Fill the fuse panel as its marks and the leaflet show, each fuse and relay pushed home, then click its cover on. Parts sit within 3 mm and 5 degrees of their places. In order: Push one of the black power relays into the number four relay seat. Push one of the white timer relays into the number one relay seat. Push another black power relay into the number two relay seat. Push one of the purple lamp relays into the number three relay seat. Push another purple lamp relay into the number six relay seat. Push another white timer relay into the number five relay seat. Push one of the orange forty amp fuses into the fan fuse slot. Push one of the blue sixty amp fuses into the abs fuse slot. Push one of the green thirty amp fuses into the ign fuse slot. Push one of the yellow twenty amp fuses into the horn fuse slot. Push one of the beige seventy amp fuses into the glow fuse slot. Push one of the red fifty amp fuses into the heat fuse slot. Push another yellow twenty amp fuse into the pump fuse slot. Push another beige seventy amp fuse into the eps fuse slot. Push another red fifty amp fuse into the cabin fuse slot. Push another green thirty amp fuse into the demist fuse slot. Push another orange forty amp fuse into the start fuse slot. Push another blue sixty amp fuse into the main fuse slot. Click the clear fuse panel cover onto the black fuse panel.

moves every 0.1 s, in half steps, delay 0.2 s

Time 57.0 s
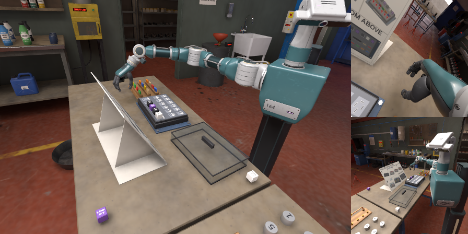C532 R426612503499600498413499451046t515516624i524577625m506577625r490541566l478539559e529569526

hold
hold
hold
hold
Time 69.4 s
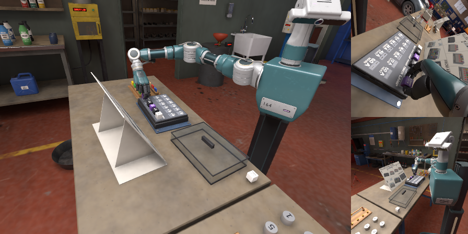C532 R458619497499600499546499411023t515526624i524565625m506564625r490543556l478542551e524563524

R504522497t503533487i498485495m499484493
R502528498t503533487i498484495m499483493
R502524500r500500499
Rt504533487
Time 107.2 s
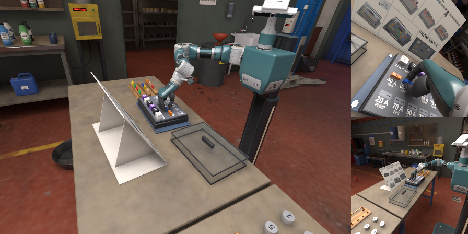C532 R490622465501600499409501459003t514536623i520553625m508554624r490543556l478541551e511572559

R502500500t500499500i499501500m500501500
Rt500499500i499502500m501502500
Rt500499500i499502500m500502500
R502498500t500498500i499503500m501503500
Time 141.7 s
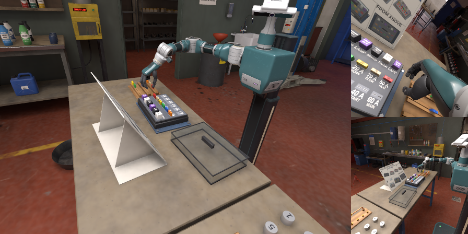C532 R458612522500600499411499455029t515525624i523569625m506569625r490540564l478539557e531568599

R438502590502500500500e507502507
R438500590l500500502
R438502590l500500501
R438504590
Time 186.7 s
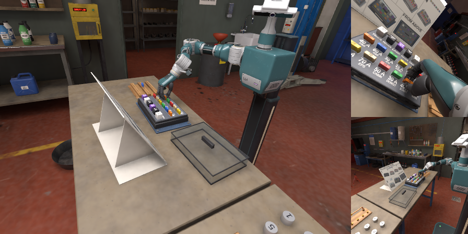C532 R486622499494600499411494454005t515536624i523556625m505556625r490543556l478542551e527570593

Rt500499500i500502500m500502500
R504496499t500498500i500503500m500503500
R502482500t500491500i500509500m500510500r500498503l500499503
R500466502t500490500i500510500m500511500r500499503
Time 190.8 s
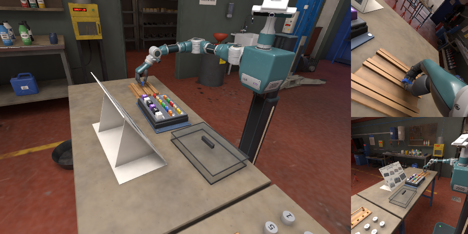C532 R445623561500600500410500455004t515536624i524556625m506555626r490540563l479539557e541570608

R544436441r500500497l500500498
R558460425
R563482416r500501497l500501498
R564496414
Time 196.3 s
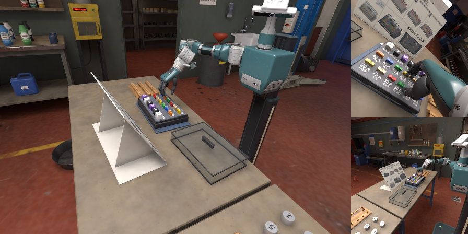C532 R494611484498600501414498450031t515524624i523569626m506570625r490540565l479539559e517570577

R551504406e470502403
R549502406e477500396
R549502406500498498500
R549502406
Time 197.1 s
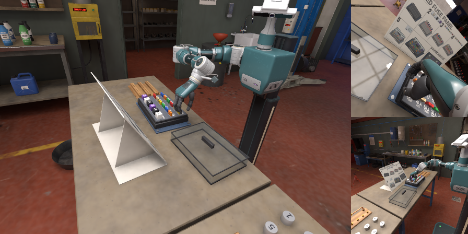C532 R514613443499600500414499449031t515524624i523569626m506570625r490540566l478539560e510570532

R549502406500498500500
R549500406
R549504408e537502410
R545504417e539498420
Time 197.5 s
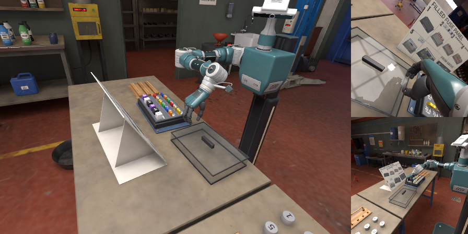C532 R524613423499600501414500448031t515524624i523569626m506570625r490540566l478539560e515570510

R538502428498500498500e535498436
R529502447
R521500465
R512500482
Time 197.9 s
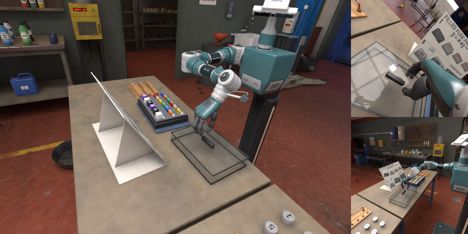C532 R534614404500600501414501448031t515524624i523569626m506570625r490540566l478539560e523570495

hold
hold
hold
hold
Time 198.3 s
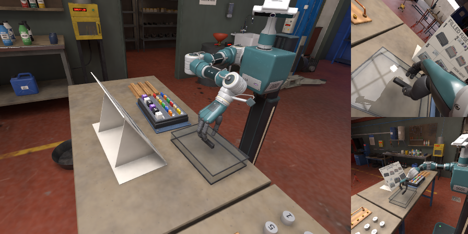C532 R535614402500600500414500448031t515524624i523569626m506570625r490540566l478539560e525570492

hold
R500500502
hold
hold
R502500502
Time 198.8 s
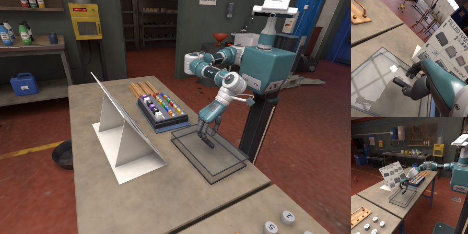C532 R535615402500600500414500448031t515524624i523569626m506570625r490540566l478539560e524570493

hold
R502502502
R504516499500498500500
R504530497t500503500i500497500m500497500
R504534499t500506500i500495500m500495500
R504530499i500494500m500495500
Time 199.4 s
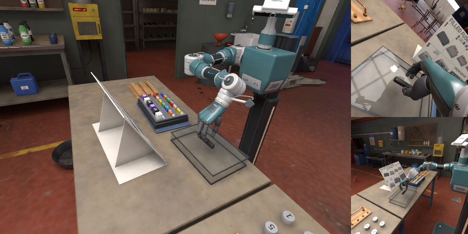C532 R535618402500600500415500448030t515524625i523569626m506569626r490540566l478539560e524572493

R502518502t500505500i500494500m500495500
Rt500504500i500494500m500495500
Rt500504500i500494500m500495500
Rt500505500i500494500m500494500
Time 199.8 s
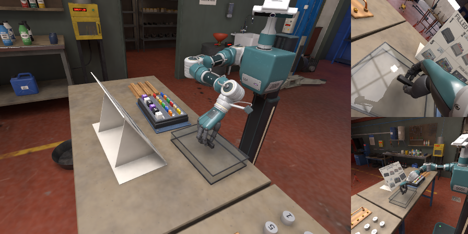C532 R535622402500600500415500448016t515531625i523561626m506563626r490540566l478539560e525575493

Rt500505500i500498500m500494500
R502500500t500500499i500499499m500497499
Rt500507498i499495498r500500499
Rt501512496i499492498m500496497r500500497l501500498
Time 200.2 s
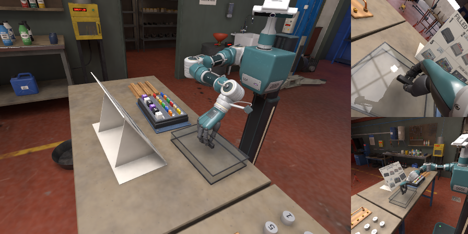C532 R535622402500600500415500448011t515532625i524559626m506558626r490540566l478539560e525575493

Rt501517495i499491497m500494497
R502496502t501516495r500500497l501500497
R502484500r500500497
R502466500l501500498
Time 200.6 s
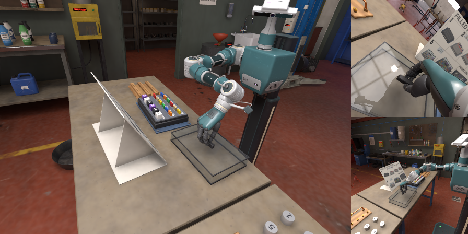C532 R535622402500600500415500448009t515533624i525558626m506558625r490540563l479539557e525575493

R502442500t502515495m500493497r500500497l500500498e501464494
R501422504
R490414518r500501497l500500498e492426513
R477420536e481428535
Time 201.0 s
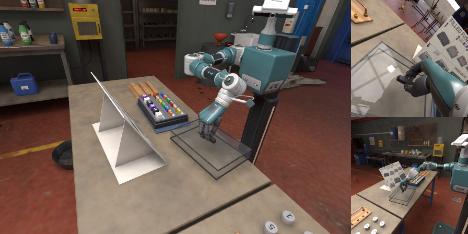C532 R535611402500600500415500448009t515534624i525557625m507558625r490540560l479540555e524568493

R460444560500502500500r500501498l500501498
R447474580502504500500
R440492589
R440498589500502500500t503515495r500501499l500501499
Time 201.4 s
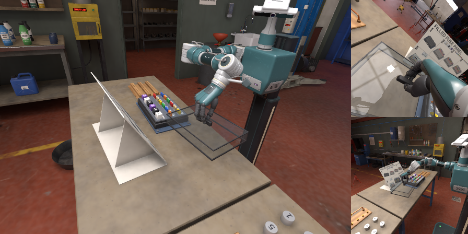C532 R527599414500600500414500449009t515534624i525557625m507558625r490541557l478540552e518559504

R442498589500504500500e469506593
R442498587
R444498587r499501499
R444498587500502500500
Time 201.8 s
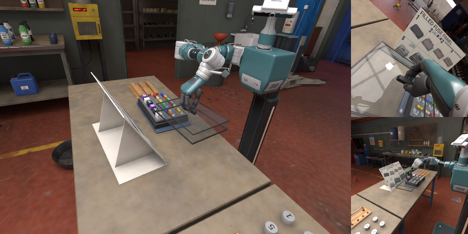C532 R514599433500600500413500451009t516534624i525557626m507558625r490542556l478541552e511561525

R442498585500504500500
R442498585502504500500
R444496585502504500500
R444496587
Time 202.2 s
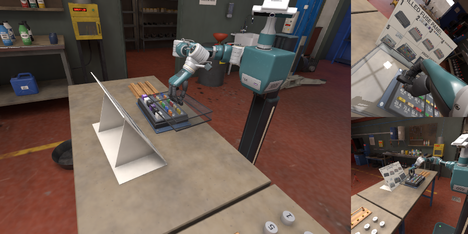C532 R500599453500600500412500452009t516534624i525557626m507558625r490542556l478541551e509563546

R442498587500502500500
R444500585500504500500
R452510572e520508572
R464522556e518510552
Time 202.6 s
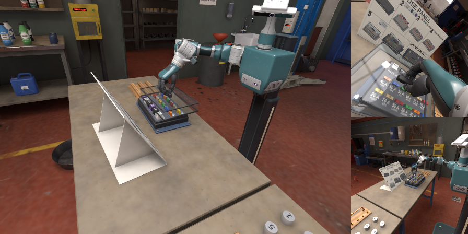C532 R487599472500600500411500455009t516534624i525557626m507558625r490542556l478541551e513566565

R480530531e511512533
R495530509e506514515
R504518497e501506504
hold
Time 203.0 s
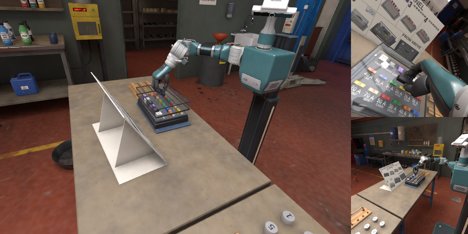C532 R482606480500600500411500455009t516534624i525557626m507558625r490542556l478541551e515568573

hold
hold
hold
R502498500
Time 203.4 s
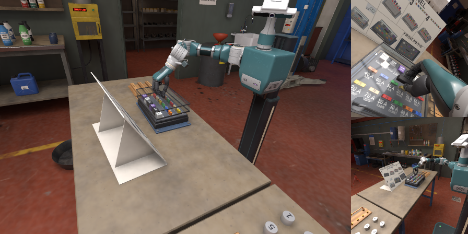C532 R482606480500600500411500455009t516534624i525557626m507558625r490542556l478541551e515568573

R502500500500502502500t504515495m499493496r500501500
R504504499500504502500
R506508499500504502500
R506508501500504502500
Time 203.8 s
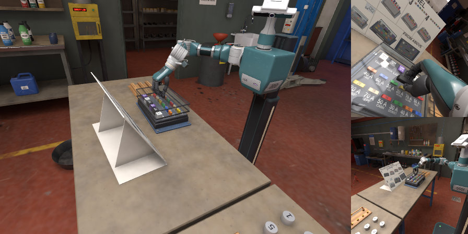C532 R482607480499600500410500457009t517534624i525558626m507558625r490543556l478541551e515568573

R504506501500504502500
R502506500
R504508497
R504508497
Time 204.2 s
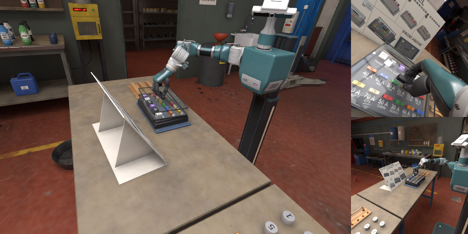C532 R482609480498600500409499459009t517534624i525558626m507557625r490543556l478541551e515569573

R502508500t501515495i497491497m499494498
R502512500
R502514500
hold
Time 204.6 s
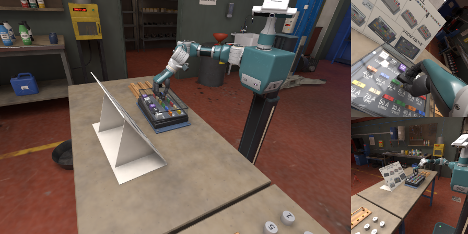C532 R482610480498600500409498458009t517534624i524558626m506557625r490543556l478541551e515570573

R502514502
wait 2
R502504502
R502496502
R502492502
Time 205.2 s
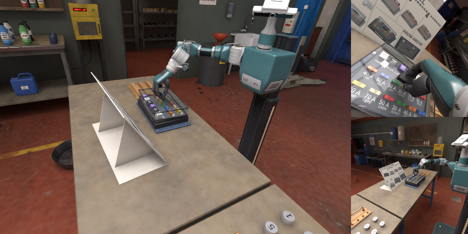C532 R482610480498600500409498458009t517534624i523558626m506557625r490543556l478541551e515570573

R502488500
R504486499
hold
hold
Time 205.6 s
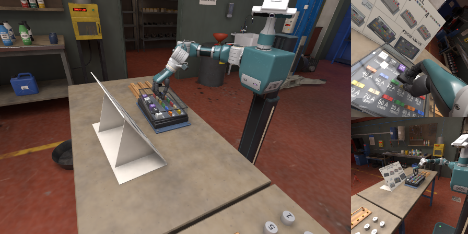C532 R482608480499600500409499459009t517533624i523558626m506557625r490543556l478541551e515569573

Rt501515495i499491497m500495498
hold
hold
R504498497
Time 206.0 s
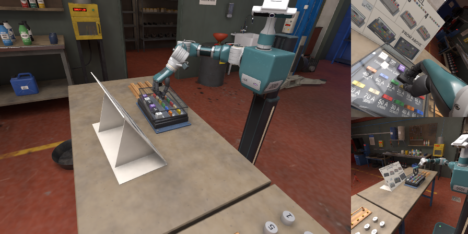C532 R482608480498600500409499459009t516534624i524558626m506558625r490543556l478541551e515569573

hold
R504498497
hold
hold
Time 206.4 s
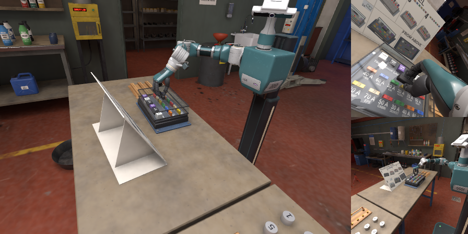C532 R482608480498600500409499459009t516534624i524558626m506558626r490543556l478541551e515569573

R504498497500500502500
R504498497498498502500
R504498499498496502500
R504498499501496504500
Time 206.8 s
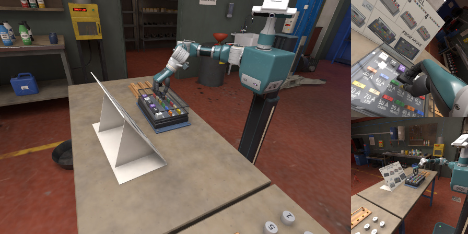C532 R482608480498600500409498458009t516534624i524558626m506558626r490543556l478541551e515569573

R504500499501496504500
R504500497
hold
hold
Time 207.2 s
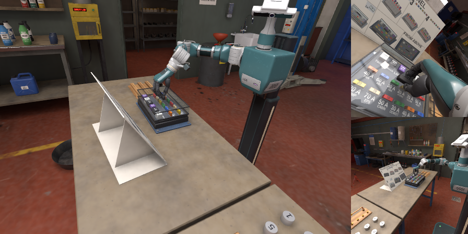C532 R482609480496600500410496456009t516534624i524558626m506558626r490543556l478541551e515570573

hold
R502498500500498502500
hold
R504502501
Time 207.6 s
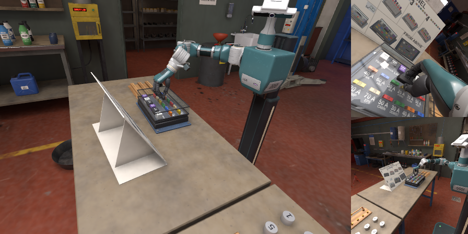C532 R482609479495600500411496455009t516534624i524558626m506558626r490543556l478541551e515570573

R504504499
R502504500
R502506500
R502510500
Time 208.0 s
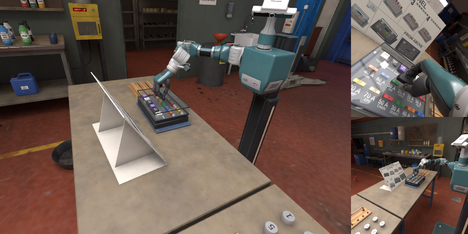C532 R482610480495600500411495455009t516534624i524558626m506558626r490543556l478541551e516570574

R504510499
hold
R504500499
hold
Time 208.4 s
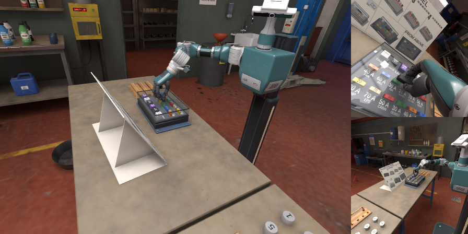C532 R482612480495600500411495455009t516534624i524558626m506558626r490543556l478541551e516571574

hold
R502506500t501518494i498490497m499492496
R502514500t502524491i497488495m499490494
R504522499i497487495
R502528500t502524490
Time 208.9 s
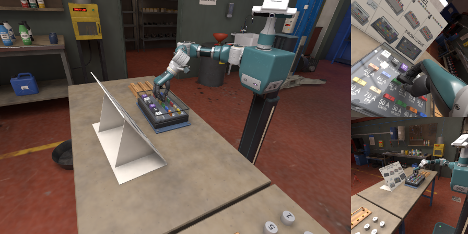C532 R482613480495600500411495455009t516534624i524557626m506558625r490543556l478541551e516572574

R502528500
Rm500490496
R502514500
R502504500
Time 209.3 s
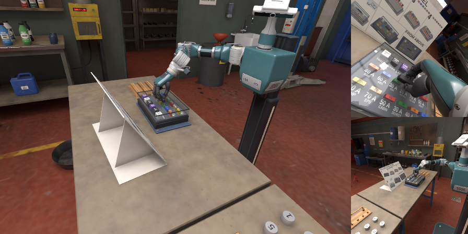C532 R482613480494600499411494455008t515534624i524557626m506557624r490543556l478541551e516572574

R502502500
R504502499
hold
hold
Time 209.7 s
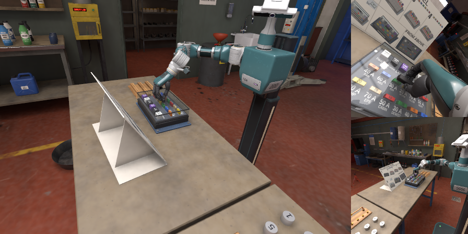C532 R482613480495600500411495455008t516534624i524557626m507557625r490543556l478541551e516572574

R504498499
R504492499
hold
hold
R504498499t501518494i498490496m499492496
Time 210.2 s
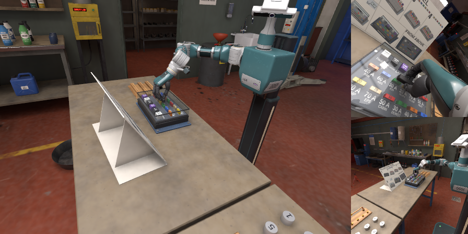C532 R482613480495600500411496455008t516534624i524557626m507557625r490543556l478541551e516572574

R504502499t500506499i499497499m500497499e500492502
Rt500499500i500501500m500501500e502494502
Rt500499500i500501500m500501500
R502504500t500498500i500501500m500502500
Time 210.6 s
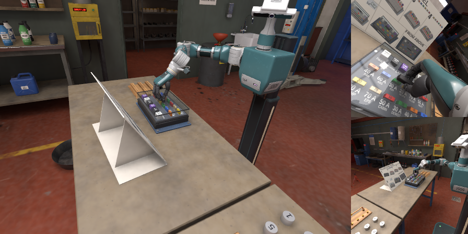C532 R482613480495600500411495455012t516532624i524559626m507559626r490543556l478541551e516571574

R502500500t500498500i500502500m500502500
R502486500t500494500i500507500m500506500r500499501l500499501
R502468500t500489500i500512500m500511500r500500503l500499504
R504444501t500485500i500515499m499515500r500498506l500499503
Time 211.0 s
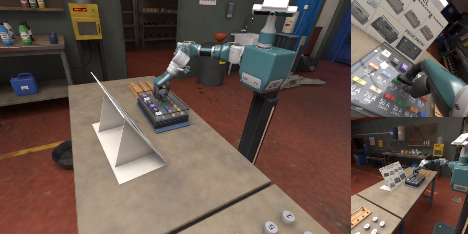C532 R482611480495600500411496455021t515528624i524564626m507564625r490542557l478541552e516571574

R509426507t500484500i500516499m499517500r500499503l501498503
R518422528t500483500i500517500m499517500r500497504l501498503
R530424552t500486500i500514500m500514500r500498504l501499503
R541440573t500492500
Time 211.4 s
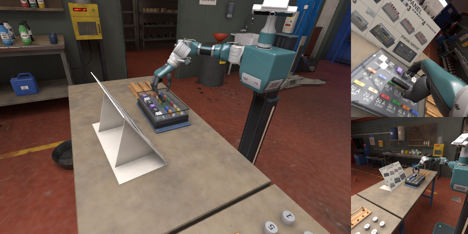C532 R484598482495600500411495455057t515511624i524582625m506582626r490541561l478539556e516566576

R548456582r500500502l501500502
R549468588r500501501
R549474588r500501501
R546478580l500501501
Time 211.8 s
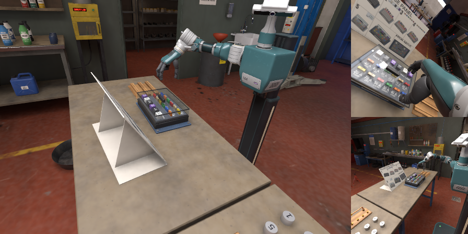C532 R493588500494600499411495455073t515502624i524590625m506591626r490540565l479538559e525563591

R540482569
R531486550
R523490533
R512494516
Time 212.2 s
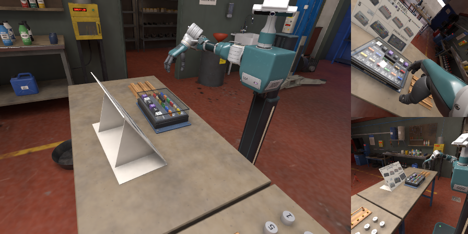C532 R501584515494600499411495455073t515502624i524590625m506591626r490540566l479539560e537563605

hold
hold
hold
hold
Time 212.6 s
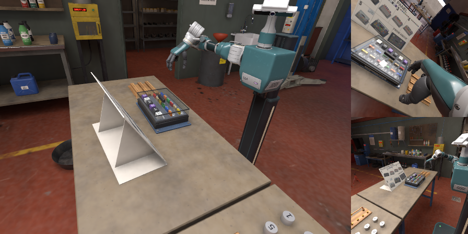C532 R503583517495600500411495455073t515502624i524590625m506591626r490540566l479539560e539563606

hold
hold
hold
hold
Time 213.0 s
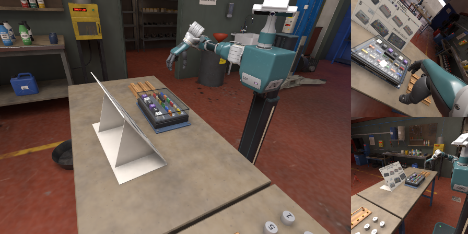C532 R503583518495600500411495455073t515502624i524590625m506591626r490540566l479539560e539563606

hold
hold
hold
